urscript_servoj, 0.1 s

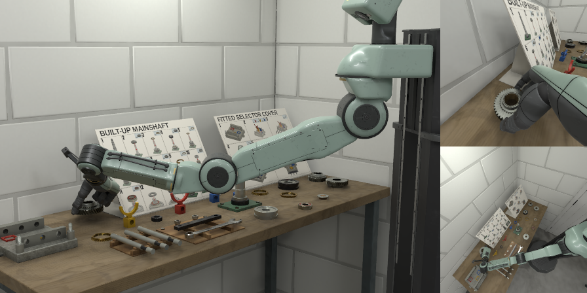R joints 10 61 41 -49 -93 126, 816 -314 868, 43 -37 -82, -65 -76 0, 59, tips 18 3 149, 19 109 150, 8 54 76, -13 52 67. Torso joints 459. Base. Camera 667 1478 1362, -14 -97 -17, -99 14 0
servoj([0.1754, 1.0703, 0.7123, -0.8482, -1.6306, 2.1923])
rq_move(124)
set_thumb([0.018, 0.003, 0.149])
set_index([0.019, 0.109, 0.150])
set_middle([0.008, 0.054, 0.076])
set_ring([-0.013, 0.052, 0.067])
set_torso([0.459])
set_base([0.000, 0.000, 0.0000])

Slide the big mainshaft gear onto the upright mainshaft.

servoj([0.1746, 1.0651, 0.7326, -0.8500, -1.6398, 2.1835])
rq_move(157)
set_thumb([0.020, 0.023, 0.149])
set_index([0.021, 0.089, 0.150])
set_torso([0.481])
set_base([0.000, 0.000, -0.0002])
